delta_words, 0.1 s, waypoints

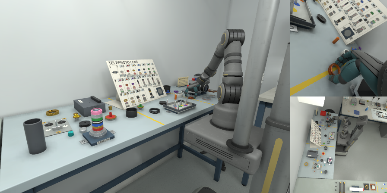R 332 302 1076, -1 100 0, -94 -1 34, 34, tips 13 14 104, 21 60 106, 5 61 105. Base. Camera 314, 0 27 96, 100 -2 0

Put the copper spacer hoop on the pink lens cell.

R left 3 up 20 tipnear 1 close 15t501514498i499491498m500493499 B500500500
